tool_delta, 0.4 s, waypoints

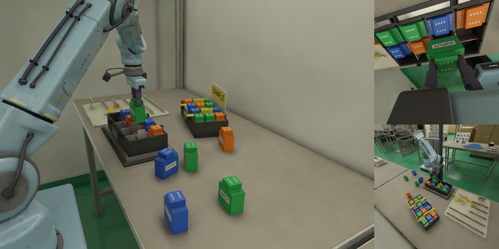R -185 273 916, 0 100 1, 48 1 -88, 35. Base. Camera 441, 0 38 93, 100 -1 0

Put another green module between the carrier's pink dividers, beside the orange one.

R498501533499500500492
